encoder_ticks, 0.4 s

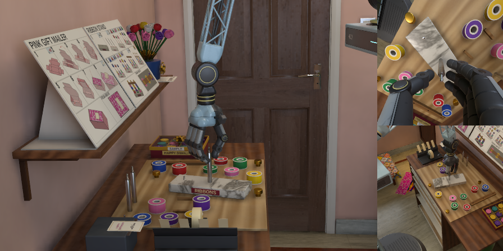R joints 0 61 2 104 -6 15 -20, 678 14 141, 0 0 -100, 89 45 0, 27, tips 0 -26 176, 30 23 178, 0 24 178, -30 24 178. Torso joints 860. Camera 799 1703 680, -3 -97 -25, -100 5 -4
2049,2745,2068,3230,1979,2219,1818,27,0,-26,176,30,23,178,0,24,178,-30,24,178,860

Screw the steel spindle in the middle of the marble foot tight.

2113,2754,2155,3217,1717,2248,1466,27,0,-27,176,30,23,178,0,24,178,-30,24,179,860
